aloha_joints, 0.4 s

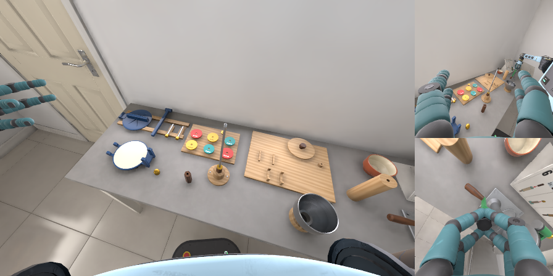R joints 81 116 -91 71 -85 82 -155, 170 -737 996, -1 -3 -100, 35 -94 3, 0, tips 19 -3 130, 19 6 131, -19 5 130, -19 -4 130. L joints 3 50 37 100 -48 91 -128, 412 346 1231, 34 -94 -7, -90 -34 26, 112, tips 19 66 131, 19 -66 131, -19 -66 131, -19 66 131. Torso joints 751. Base. Camera 126 -6 1443, 61 -4 -79, -7 -100 0
[0.055, 0.872, 0.643, 1.751, -0.830, 1.586, -2.226, 1.00, 0.019, 0.066, 0.131, 0.019, -0.066, 0.131, -0.019, -0.066, 0.131, -0.019, 0.066, 0.131, 1.418, 2.018, -1.591, 1.237, -1.485, 1.427, -2.709, 0.00, 0.019, -0.003, 0.130, 0.019, 0.006, 0.131, -0.019, 0.005, 0.130, -0.019, -0.004, 0.130, 0.751, 0.000, 0.000, 0.000]

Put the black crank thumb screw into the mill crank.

[0.055, 0.872, 0.643, 1.750, -0.830, 1.585, -2.226, 1.00, 0.019, 0.066, 0.131, 0.019, -0.066, 0.131, -0.019, -0.066, 0.131, -0.019, 0.066, 0.131, 1.418, 2.018, -1.600, 1.238, -1.482, 1.418, -2.709, 0.00, 0.019, 0.020, 0.115, 0.019, -0.030, 0.104, -0.019, -0.029, 0.104, -0.019, 0.030, 0.103, 0.751, 0.000, 0.000, 0.000]
